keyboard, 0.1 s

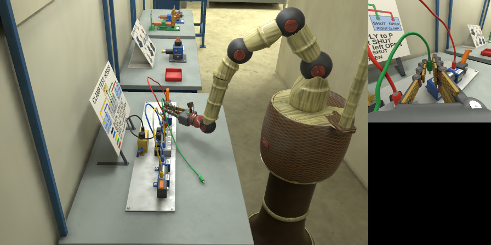R -75 909 1550, -78 3 62, 62 -1 78, 14. Base. Camera 1880, 1 54 84, 100 -3 0

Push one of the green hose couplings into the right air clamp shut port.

> x14
